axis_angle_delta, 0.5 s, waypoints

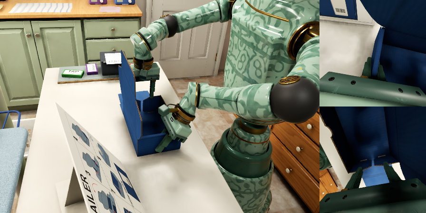R 518 -13 82, 1 0 -100, 100 4 1, 60. L 508 207 26, 52 3 -85, 5 -100 0, 10. Base. Camera 692 794 606, -24 -79 -57, -97 25 6

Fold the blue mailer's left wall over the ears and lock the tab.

right position: 0.1 0.0 -0.6; rotation: -0.53 0.85 -0.02 0.5; gripper: 6.0
left position: 0.1 0.2 -1.6; rotation: 0.63 -0.77 0.03 0.5; gripper: 0.9
base: 0.0 0.0 0.0
